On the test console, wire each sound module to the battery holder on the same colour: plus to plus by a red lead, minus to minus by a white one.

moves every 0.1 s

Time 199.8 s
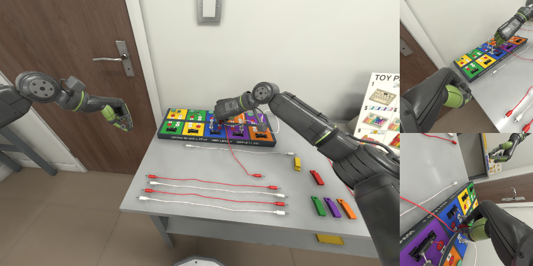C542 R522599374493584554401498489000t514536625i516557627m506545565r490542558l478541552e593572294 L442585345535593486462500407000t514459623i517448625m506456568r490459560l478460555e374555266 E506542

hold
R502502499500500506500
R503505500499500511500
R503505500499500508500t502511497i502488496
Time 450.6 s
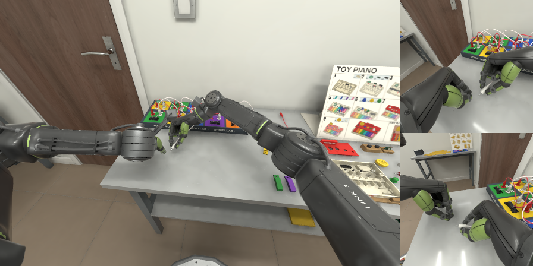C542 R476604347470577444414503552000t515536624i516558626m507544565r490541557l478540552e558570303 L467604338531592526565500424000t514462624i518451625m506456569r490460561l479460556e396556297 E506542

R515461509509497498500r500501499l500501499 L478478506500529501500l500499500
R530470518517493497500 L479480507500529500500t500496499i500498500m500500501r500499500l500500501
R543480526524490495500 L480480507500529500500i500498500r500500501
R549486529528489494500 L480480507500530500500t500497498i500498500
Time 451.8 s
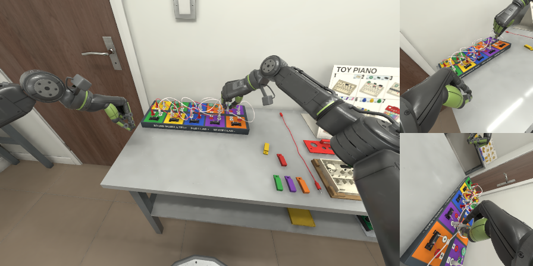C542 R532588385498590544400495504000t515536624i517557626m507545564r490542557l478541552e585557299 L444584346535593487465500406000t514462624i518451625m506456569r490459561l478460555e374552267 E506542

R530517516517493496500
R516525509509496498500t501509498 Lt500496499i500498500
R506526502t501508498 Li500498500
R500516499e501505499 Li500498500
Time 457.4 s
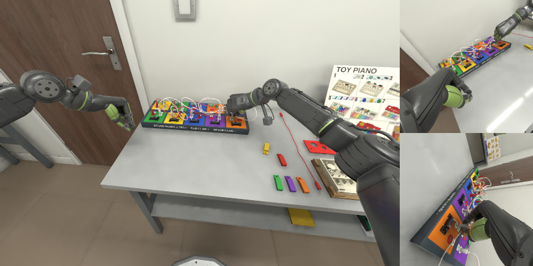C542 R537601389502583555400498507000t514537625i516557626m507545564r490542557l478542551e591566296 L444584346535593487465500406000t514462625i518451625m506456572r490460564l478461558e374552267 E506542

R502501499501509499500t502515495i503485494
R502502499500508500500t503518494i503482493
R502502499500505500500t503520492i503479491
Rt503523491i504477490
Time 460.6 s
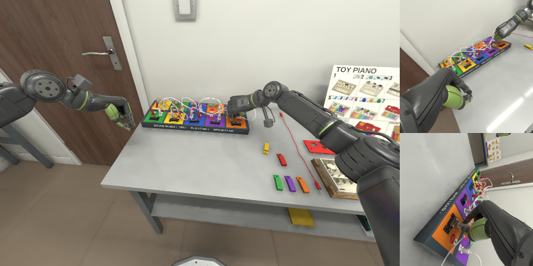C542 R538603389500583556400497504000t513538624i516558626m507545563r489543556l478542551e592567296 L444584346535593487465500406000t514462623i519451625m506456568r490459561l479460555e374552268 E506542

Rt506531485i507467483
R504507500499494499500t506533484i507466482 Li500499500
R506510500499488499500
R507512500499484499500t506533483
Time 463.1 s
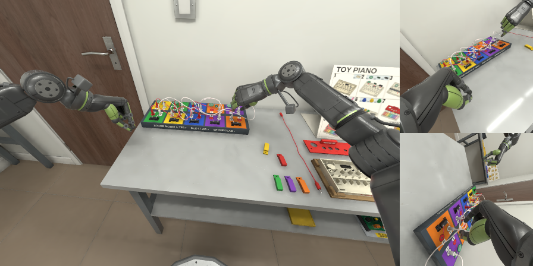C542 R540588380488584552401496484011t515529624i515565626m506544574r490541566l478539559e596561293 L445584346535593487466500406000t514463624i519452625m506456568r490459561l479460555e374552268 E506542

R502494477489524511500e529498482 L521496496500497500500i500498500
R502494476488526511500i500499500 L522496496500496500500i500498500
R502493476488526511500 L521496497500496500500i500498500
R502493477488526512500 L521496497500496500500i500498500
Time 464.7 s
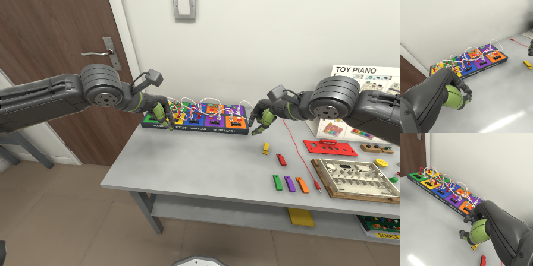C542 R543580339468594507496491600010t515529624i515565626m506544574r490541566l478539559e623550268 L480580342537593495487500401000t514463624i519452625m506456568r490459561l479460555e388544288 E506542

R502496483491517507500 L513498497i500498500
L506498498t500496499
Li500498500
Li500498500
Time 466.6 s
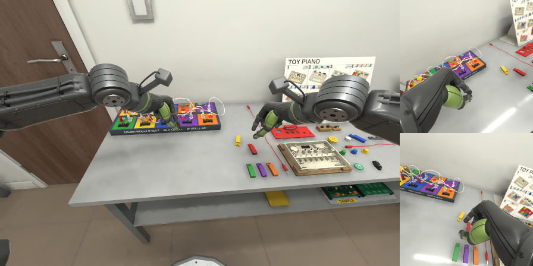C542 R544579335463593504511500599010t515529624i515565626m506544574r490541566l478539559e623549267 L483579341537593496489500401000t514462624i519451625m506456568r490459561l479460555e390543291 E506542

B496498427
B497498431
B497498438
B498498448
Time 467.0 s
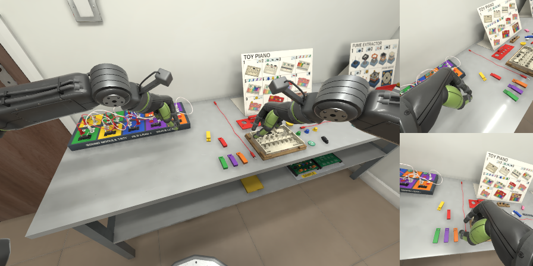C542 R544579335463593504511500599010t515529624i515565626m506544574r490541566l478539559e623549267 L483579341537593496489500401000t514462624i519451625m506456568r490459561l479460555e390543291 E506542

B498498461
B499499476
R499499499 B499500490
hold
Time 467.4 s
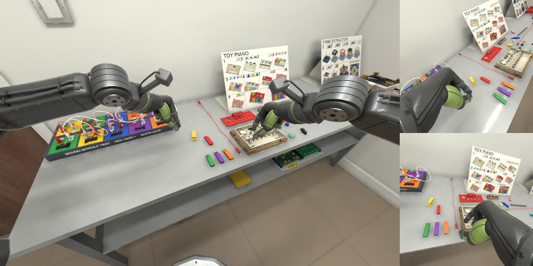C542 R544579335463593504511500599010t515529624i515565626m506544574r490541566l478539559e623549267 L483579341537593496489500401000t514462624i519451625m506456568r490459561l479460555e390543291 E506542

hold
hold
hold
R499508500500509500500t500505500i500494500 L520507503498511497500t500497499i500498500
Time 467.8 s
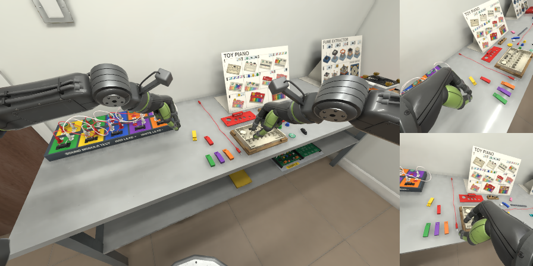C542 R544579335463593504511500599010t515529624i515565626m506544574r490541566l478539559e623549267 L483579341537593496489500401000t514462624i519451625m506456568r490459561l479460555e390543291 E506542

R497518501501518501500 L539515507496523495500t500500499i500494501m500500502r500500501l500500501
R496523502501522501500t500505500i501494500 L548519510494528494500t500506500i499488502m500500504r500501503l500501503
R496523503501522501500t500505500i501494500 L549519510495528493500t500509500i499483502m500500506r500501505
R496522502501522500500t500505500i501494500 L549519510495527492500i498486500r500501503l501501503
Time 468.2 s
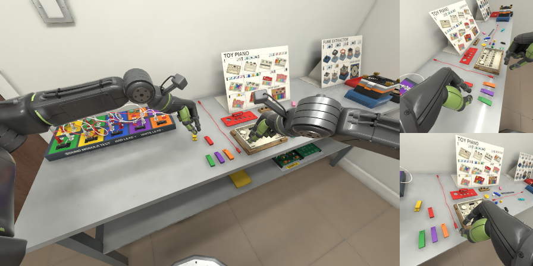C542 R542588336464592516539499592001t515535625i516557626m506544574r490541566l478539559e619552272 L502587344539588474454494412003t514467624i518442627m506457572r490460564l478461557e401550301 E506542

R496522501500522500500t500505500i501494500 L549519509495527493500t500503501i498493499r500500502l500500502
R496522501500522501500t500505500i501495499e480507523 L549518509495528493500i498498499e555526527
R496522502501521501500t500505500e479507522 L549519509495527493500t501498500i499501499l500500501
R496520502501520500500t500504498i500495498m500500499 L544519508496524494500
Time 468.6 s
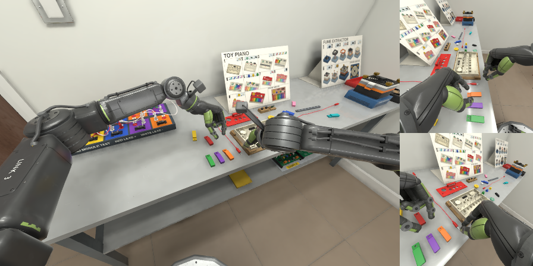C542 R541599338470592526566500575000t515540625i517552626m506544574r490541566l478539559e611555282 L522596347532581451422493438009t514470624i516436626m506456574r490460566l478461559e425561313 E506542

R496517501501518500500t500505498i500494498m500500497r500500498l501500498 L539520507497522494500i499500500
R495518501500518500500r500500497 L531524505498517495500t500499500
R495520502500519500500m500500497r500500497l500500497 L519531503499510497500
R495517501501517500500m500500497r500500497 L507530502500504499500
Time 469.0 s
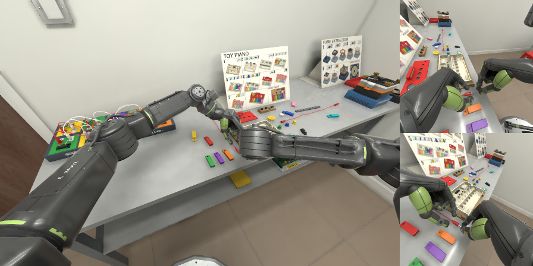C542 R539607339478592534584500554000t515540624i517551625m506544571r490540563l479539557e601561289 L535607348523577440408496460008t515469624i515436626m507456574r490460566l479461560e448570315 E506542

R497508500501509500500r500501498l500501498 L501517501500501499500
hold
Rm500500499
Lt500499500
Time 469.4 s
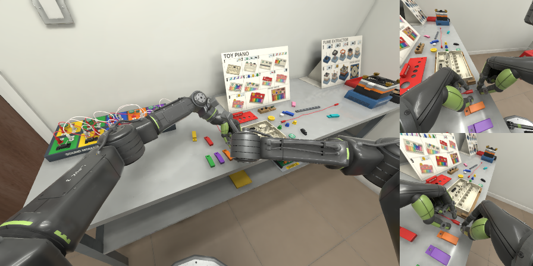C542 R539610339481591536588500547000t515540624i517551625m506544569r490541561l479540555e599564291 L536612348523576440408497461007t515469624i515436626m507456574r490460566l479461560e451573314 E506542

Rt501504499 L499499499
Ri501496499r500500499
R498499500
Rt500504498
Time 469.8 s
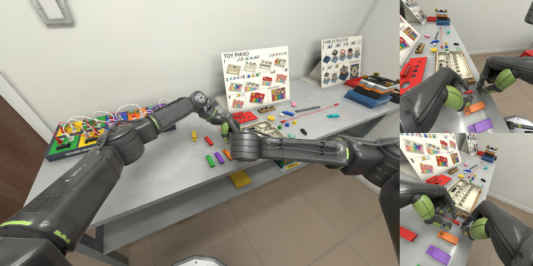C542 R539610340481591536588500547000t515540625i517551626m506544568r490541560l479540555e599564291 L536612348523577440408497461007t515468624i515436626m507456574r490460566l479461560e451573314 E506542

hold
hold
hold
L504503500500501500500
L508508501
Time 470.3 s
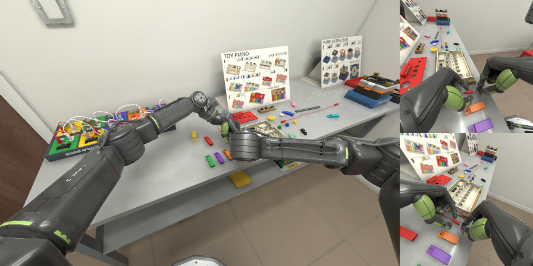C542 R539610340481591536588500547000t515539624i517550625m506544568r490541560l479540555e599564291 L537613348523577440408497461007t515468624i515436626m507456574r490460566l479461560e452573314 E506542

L507510500
L501508500
R499499499t500504499 L497505499
L495501498
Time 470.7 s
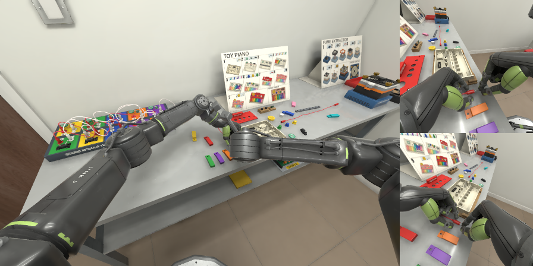C542 R539610340481591536588500547000t515539624i517550625m506544568r490541560l479540555e598564291 L538616349522576439408497462007t515468624i515436626m507456574r490460566l479461560e455574313 E506542

L494493497
L494487496i500501500
Ri501497499 L496489497
hold
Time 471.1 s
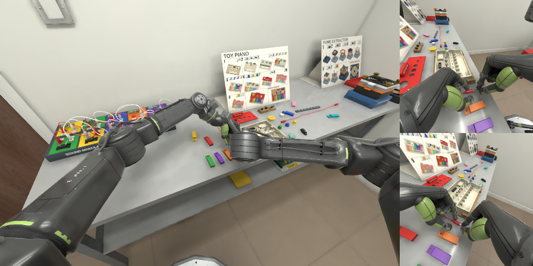C542 R539610340481591536588500547000t515539624i517550625m506544568r490541560l479540555e599564291 L536613348522577440408497461006t515468624i515437626m507456574r490460566l479461560e451574314 E506542

hold
Ri500499499
Rt501504499m500500501r500500501
Rt500504499i499500500l500499501
Rt500504499i500501500m500500502r500500502
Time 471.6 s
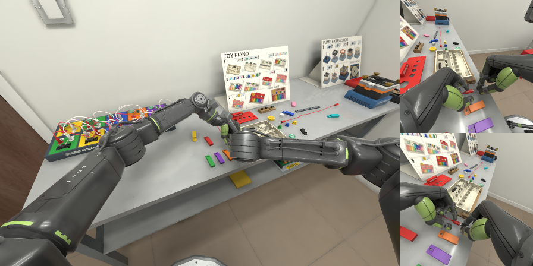C542 R539610340481591536588500547000t515538624i517550625m506544569r490541561l479540556e599564291 L536613348522576440408497462006t515468624i515437626m507456574r490460566l479461560e451574314 E506542

R501502502l500499502 L503500501500499500500
R504506506500499500500t501505498i501499499l501500500 L507502503
R505508507t500503499i500501500l501500500e504499498 L507504503500499500500
R504507506e502500499 L505504502
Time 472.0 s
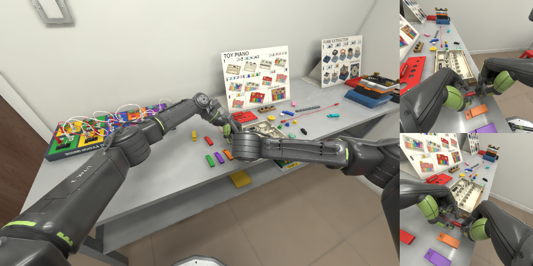C542 R540612342480591536588500548000t515538624i518549625m506544570r490541562l479539556e599563291 L539614349523576440408496460006t515468624i515437626m507456574r490460566l479461560e455573313 E506542

R501506503t500504499i500501500 L501504501501499500500
R499505500 L499503500
R499505499 L499505500e502499500
R499505499 L500505499
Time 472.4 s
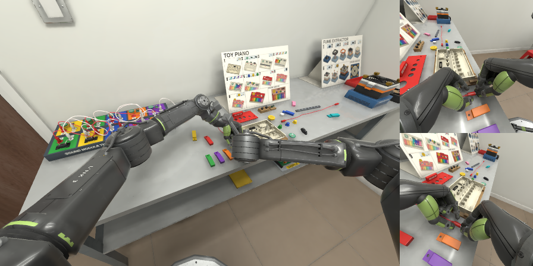C542 R540614343481591536588500548000t515538624i518548625m506544570r490541562l479539556e600564291 L539616350523577440408497460006t515468624i515437626m507457574r490460566l479461560e456574314 E506542

R500504500i500501500 L500503499
Rt501505498i500498499m500500499r500500499
Rt501506498l500501499
hold
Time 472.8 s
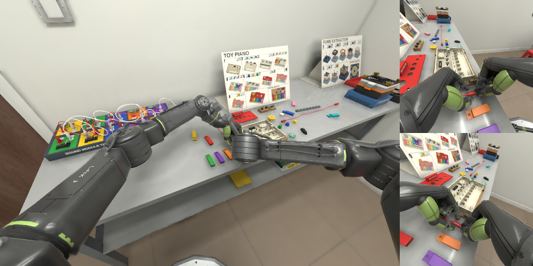C542 R541614343480591536588500548000t515538624i518548625m506544569r490541562l479540556e600565291 L539617350524577440408497460006t515468624i515437626m507457574r490460566l479461560e456574314 E506542

R499502499t501507499m500500499r500500499
R499499499i500497499
R498495499 Lm499500500
R498496500t501508498i500496499
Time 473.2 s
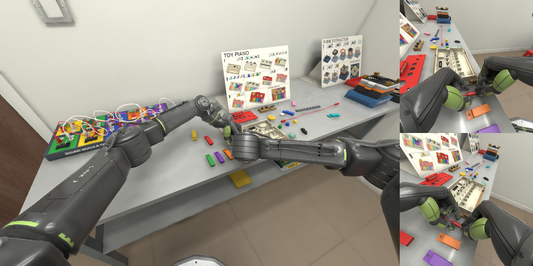C542 R540613343480591536588500548000t514538625i518548625m506544569r490541561l479540555e599564291 L539617350524577440409497460006t515468624i516438626m506457574r490460566l479461560e456574313 E506542

R499499500t501505499i499501500m500500501
R499503499t501505499m500500502r500500502l500499502 Li500501500m500499501
R499504499t502507498i501496498l500499501
Ri501494498m500499500r499500500
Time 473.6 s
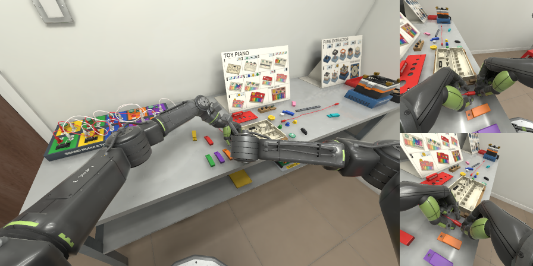C542 R540614343480591536588500548000t514541624i517551625m506544570r490541563l479539557e599565291 L539617350524577440409497460005t515468624i516439626m506457574r490460566l479461560e456574314 E506542

R500502500i501495499m500500499l500500499
Rm500500498r500500498 Li500499500
Ri501492498
Rl501501499
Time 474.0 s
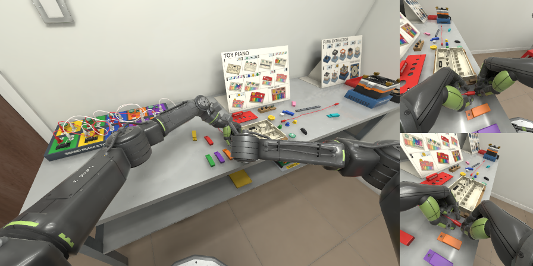C542 R540614343480591536588500548000t514541624i517551625m506544569r490541561l478540556e599565291 L539617350524577441409497460006t515468624i516438626m506457574r490460566l479461560e456574314 E506542

hold
Rt501504499i500498499 L500499500t500496500i500505500
Rm500500502r500500502l500499501 L499499501
Rt501503500i500499500m500500503l500499502 Lt500496500i500506500
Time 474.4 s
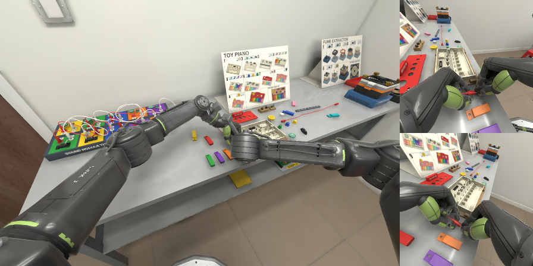C542 R540614343480591536588500548000t514540625i517550625m506544570r490541562l479540556e599565291 L539617350524577440409497460001t515465624i516441626m506457574r490460566l479461560e456574314 E506542

Rm500500503r500500503l500499503 L499499501t500501500
Rm500500503 Lt500496499i501506498m500500499l500500499
Rt501506498i501492497m500500501r500500501l500500501 Lt501490497i502511496m500500497r500500497l501500497
Rt501505498i501495498m500500499r500500499l500500499 Lt501486496i502513495
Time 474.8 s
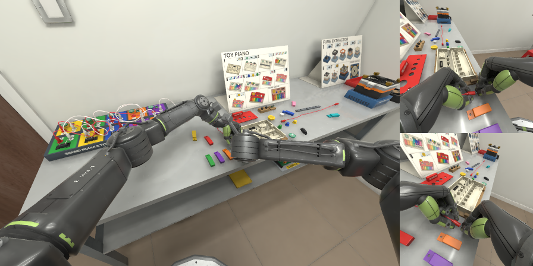C542 R540614343480591536588500548000t514541625i517550625m506544572r490541564l478539558e599565291 L539617350524577440409497460000t515465624i516444625m506456572r490460564l479461558e457574314 E506542

Rt501504499i500497499m500500498 Lm500500497r500500497l501499497
Rt501502499i500501500m501500500r499500500l501500500 Lt501491497i502509497m500500497r500500497l501500497
Rm500500502r500500502l501500501 Lt500494498i501506498m500500497l500500498
Rt501503500i500499500l500500502 Lm500500497r500500497l500500498
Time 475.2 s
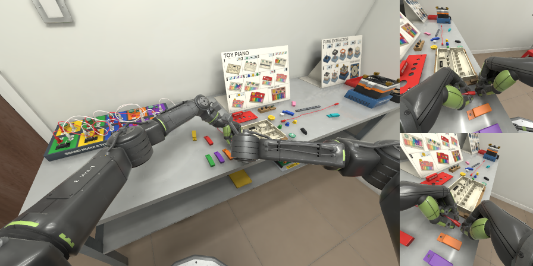C542 R540614343480591536588500548000t514540625i517551625m506544573r490541564l479539558e599565291 L539617350523577440408497460000t515465624i516444626m506456569r491460561l479461555e457574313 E506542

Rt501504500i500498500 Lm500500497r499499498
Rt501506499i500496499 Li501506498l500499499
Rm500500499r500500499l501500499
Rt501505498i501495498m500500498r500500498l501500498
Rt501504498
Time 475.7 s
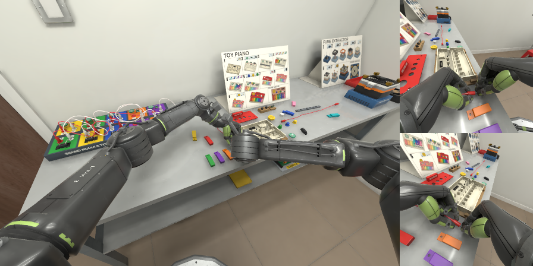C542 R540614343480591536588500548000t514541625i516552626m506544572r490541564l479539558e599565291 L539617350523577440408497460000t515465624i516444626m506456566r490459559l479460553e457574314 E506542

Rt501505498
R501497497t502508497i502492497m500500498r500500499l500501499 Lt501493498i501507497r500499499
R505485490500499500500t502513495i502487495m500500497r500500497l500501498 L499497499m500499499l500499499
R509474486500496500500t501508497i501492497m500500497l501500498e517483490 L499490499i501507498r500499499
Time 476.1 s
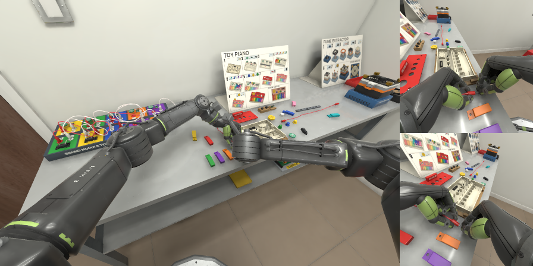C542 R541612341480591536587500548000t514542624i517552625m506544570r490541562l479540556e601564290 L539617350523577440408497460001t515465624i516444625m506456566r490459558l478459553e456573313 E506542

R514472487500490500500t501504499i501496499m500500497r500500497l500500498 L500475498500500500500
R518477490499485499500t501503499r499501498l500501498 L499462498500499500500
R519483494499483499500i501496499r499501499l500501499 L498457499500497500500
R518487496500482500500t501504498m500500501 L498455502499493499500
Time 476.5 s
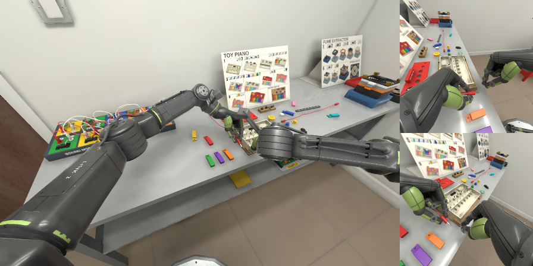C542 R548603337474592531577500564000t514541624i518552626m506544567r490541559l479541554e612557280 L539604350524577441409496458001t515465624i516444626m506455565r490458558l478459553e453568315 E506542

R518488496500482500500r500500501l500500501 L497455505499488498500e479480503
R518487496500482499500 L496456506498483497500e472479502
R518487496499482499500t501504499 L495457506498481497500
R518488496499482500500 L495459506498481497500
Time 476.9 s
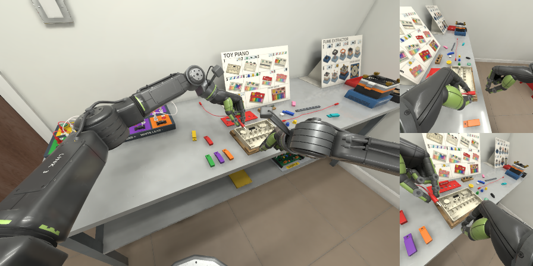C542 R555598335468592522557500582000t514541624i518552626m506544568r490541560l478541555e624555266 L538585354540575447421498439001t515465624i516444626m506455565r490458558l478459553e442559316 E506542

R518487496500483500500i500497499 L496460507499481497500
R518487496500483500500 L497460507499481497500
R518488497500482499500 L497457507498481497500
R518488497500482499500 L496455506498481497500e486467493
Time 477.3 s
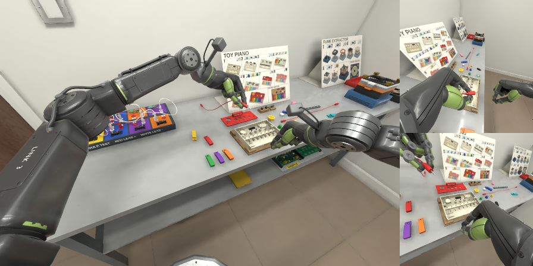C542 R563593334464592513534500594000t514541624i517552626m506544568r490541560l478541555e630554252 L538568358556572459441500419001t515465624i516444626m506455565r490458558l478459553e434549315 E506542

R517487496499482500500i501497499 L497453505499481497500
R517487496499482500500 L498451504499481497500
R517488496500482499500 L499450502499483497500
R518488496500482499500 L499450501499484497500
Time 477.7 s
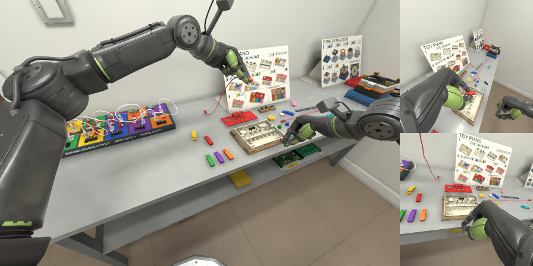C542 R571588332462592503508500600000t514541624i518552626m506544568r490541560l478541555e632554244 L538547361568569475465501406001t515465624i516444626m506455565r490458558l478459553e431533311 E506542

R517487496500482499500 L500451500499486497500e506466489
R514489497500485500500t501503499 L501452499499488497500e509468488
R507494498500491500500 L501453498499489498500e511471488
L500453498500489498500e513473488
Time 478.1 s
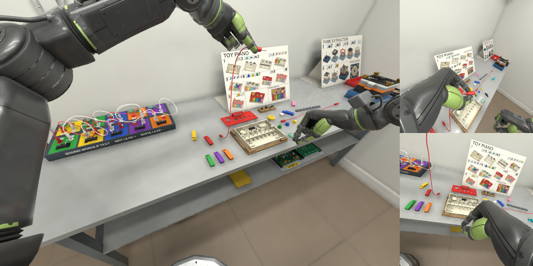C542 R577584331462593495487500599000t514541624i518552626m506544568r490541560l478541555e633554242 L539527362574566488484500401001t515465624i516444626m506455565r490458558l478459553e434520306 E506542

Rt501503498 L499452497500489498500e514474487
R499499499 L497453495500490498500e514475486
L496453491500491499500m500500499e513475484
L490456489500492499500e508477484
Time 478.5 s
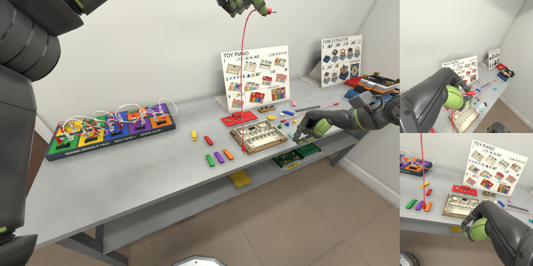C542 R577584331463593495487500599000t514541623i518552626m506544568r490541560l478541555e633554242 L538507361576565499499500400001t515465624i516444626m506455565r490458558l478459553e440509300 E506542

L479461487500494500500
L466470486500495500500
L453484486
L445496487
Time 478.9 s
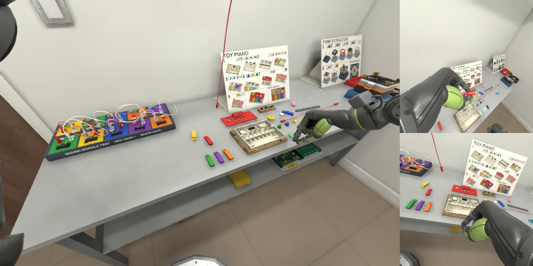C542 R577584331463593495487500599000t514541623i518552626m506544568r490541560l478541555e632554243 L525495356576564505507500400001t515465624i516444626m506455565r490458558l478459553e432504295 E506542

L443501488t501492498i501508497r500499499e451508489
L444501487t501490497i501510496m500500499l500500499e454509486
L444501487t502489497i502511496r500499499e456512486
Rt501504499 L444501487t502487496i502512496r500500499e459515486
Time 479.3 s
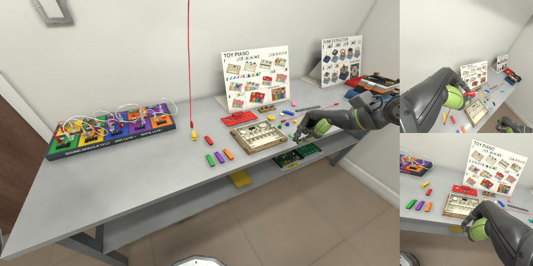C542 R577584331463593495487500599000t514541623i518552626m506544568r490541560l478541555e633554242 L502495352577564506507500400001t515465624i516445625m506455564r490457557l478459552e411508289 E506542

L444501488t502485495i503513495m500500499e462516485
L443501487t501484495i502515494r500500499e464517483
L443501487i502515494e467518482
L444501488l500499499e471518482
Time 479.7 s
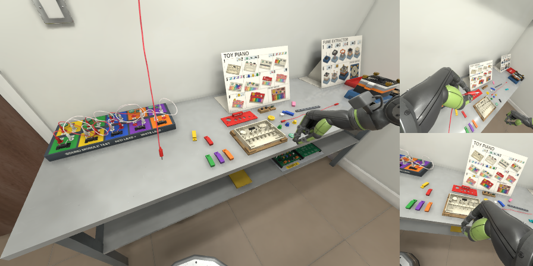C542 R577584331463593495487500599000t514541623i518552626m506544568r490541560l478541555e633554242 L477496347577564506507500400000t515464624i516445625m506455563r490457556l478459551e396516282 E506542

L444501488t502486495i502513495e473518482
L444501488t502488496i502511496e476518482
L444501488500501500500t502490497i502509497e479517483
L453501490t502490497e484514486
